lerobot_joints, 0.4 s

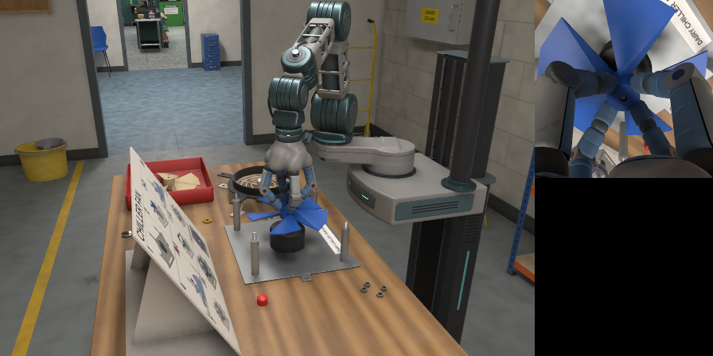R joints 23 -73 10 114 0 56 -39, 428 196 117, 0 0 -100, 0 100 0, 27, tips 0 -23 155, 23 0 156, 0 22 156, -23 0 156. Torso joints 597. Base. Camera 723 1159 597, -23 -90 -38, -97 25 -1
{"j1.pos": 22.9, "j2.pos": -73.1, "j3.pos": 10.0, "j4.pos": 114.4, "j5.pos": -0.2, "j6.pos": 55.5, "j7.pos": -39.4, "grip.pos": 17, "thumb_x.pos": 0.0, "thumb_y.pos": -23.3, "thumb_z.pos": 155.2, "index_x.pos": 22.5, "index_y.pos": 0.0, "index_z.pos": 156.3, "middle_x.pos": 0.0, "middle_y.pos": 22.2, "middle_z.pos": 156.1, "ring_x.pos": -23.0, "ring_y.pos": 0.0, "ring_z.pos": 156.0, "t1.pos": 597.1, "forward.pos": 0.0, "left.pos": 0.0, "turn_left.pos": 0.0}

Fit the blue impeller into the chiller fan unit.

{"j1.pos": 22.8, "j2.pos": -73.1, "j3.pos": 11.1, "j4.pos": 115.2, "j5.pos": -0.2, "j6.pos": 53.6, "j7.pos": -39.4, "grip.pos": 7, "thumb_x.pos": 0.0, "thumb_y.pos": 0.8, "thumb_z.pos": 141.2, "index_x.pos": -18.5, "index_y.pos": 2.0, "index_z.pos": 126.3, "middle_x.pos": 0.0, "middle_y.pos": -19.1, "middle_z.pos": 126.4, "ring_x.pos": 17.0, "ring_y.pos": 2.0, "ring_z.pos": 127.0, "t1.pos": 597.1, "forward.pos": 0.0, "left.pos": 0.0, "turn_left.pos": 0.0}
